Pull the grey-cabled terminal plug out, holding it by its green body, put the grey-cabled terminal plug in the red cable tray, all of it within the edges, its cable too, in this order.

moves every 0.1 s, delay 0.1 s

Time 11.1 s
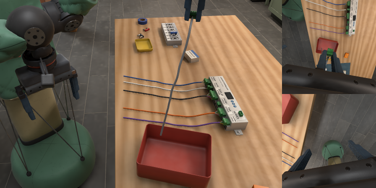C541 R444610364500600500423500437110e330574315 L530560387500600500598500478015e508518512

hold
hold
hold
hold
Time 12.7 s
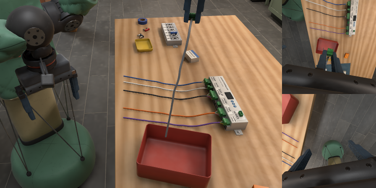C541 R444610364500600500423500437110e330574315 L529562387500600500598500478015e509518513

L497518506e510510497
L496523507
L495524509
L493525512
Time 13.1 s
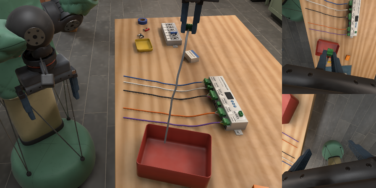C541 R444610364500600500423500437110e330574315 L528573391500600500598500478015e512521516

L491523513
L490524512
L491524507
L491524500e508510491
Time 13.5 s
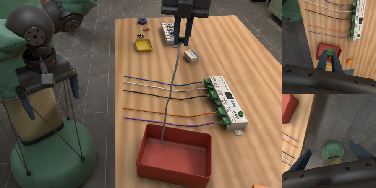C541 R444610365500600500423500437110e330574315 L525582394500600500598500478015e514523521

L492523492e507510483
L492524485e506509476
R498499500 L493523482
L492523481
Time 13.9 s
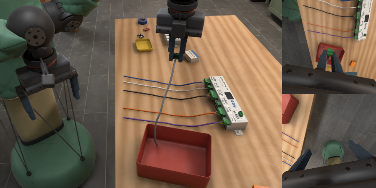C541 R444610364500600500423500437110e330574315 L523594388500600500598500478015e516526516

L493524481
L493524481
L496524481
L498525482
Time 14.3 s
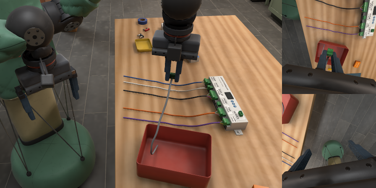C541 R444610364500600500423500437110e330574315 L521604381500600500598500478015e516528506

L502527484e508517472
L505529485e512523474
L507530486e514526475
L509530487e514528476
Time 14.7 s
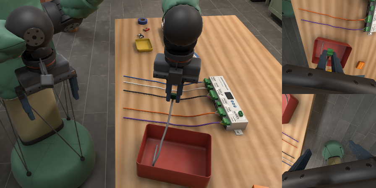C541 R444610364500600500423500437110e330574315 L523618373500600500598500478015e520534499

L509530487e514529476
L509528487e513530477
L512527487e512530477
L514526488e511530478
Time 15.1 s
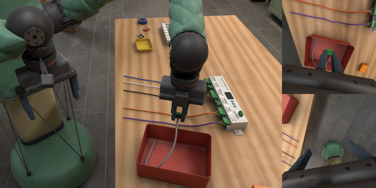C541 R444610364500600500423500437110e330574315 L529630367500600500598500478015e525545492

L516524489e510528479
L517523490e510529480
L516522491e509528482
L514523493e507526483
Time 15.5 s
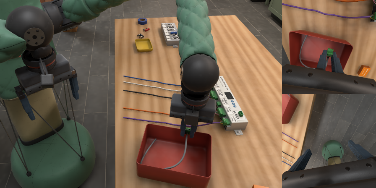C541 R444610364500600500423500437110e330574315 L536641363500600500598500478015e529554487

L511524495e506524484
L507524497e505522485
L505524499e504520486
L503522500e503518487
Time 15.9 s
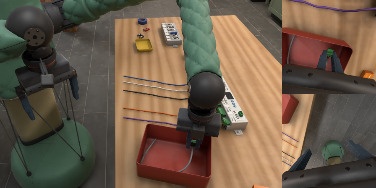C541 R444610364500600500423500437110e330574315 L539652362500600500598500478015e531561485

L501518500e502515487
L499513500e502513489
L499508501
L499505501
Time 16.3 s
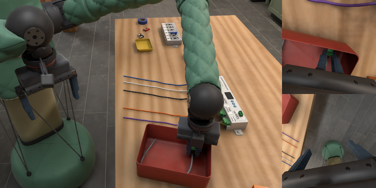C541 R444610364500600500423500437110e330574315 L540657362500600500598500478015e532564484

hold
hold
hold
L499498501500500500515
hold
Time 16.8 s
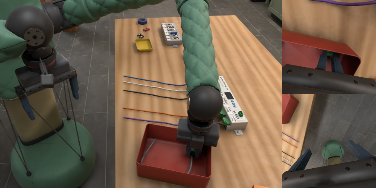C541 R444610364500600500423500437110e330574315 L540658362500600500598500478015e532564484

hold
hold
L499497500
L499495500
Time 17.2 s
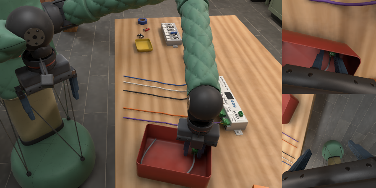C541 R444610364500600500423500437110e330574315 L540658362500600500598500478030e532564484

L499491501
L499487501
L499480501
L499472500
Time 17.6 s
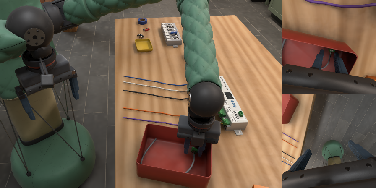C541 R444610364500600500423500437110e330574315 L540653362500600500598500478030e532562484

L499462500
L499455501e495491497
L499450501e495491497
L499448501e495491496
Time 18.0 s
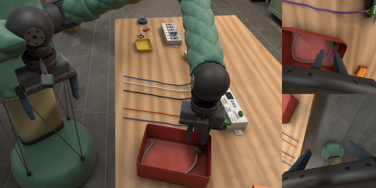C541 R444610364500600500423500437110e330574315 L540633362500600500598500478030e530556487

L498450500e495493495
L499456500e496496493
L499467501e497499492
L499477501e498501491
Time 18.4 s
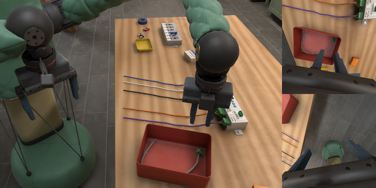C541 R444610364500600500423500437110e330574315 L539618362500600500598500478030e528551489

L499487500
hold
L499498501
hold
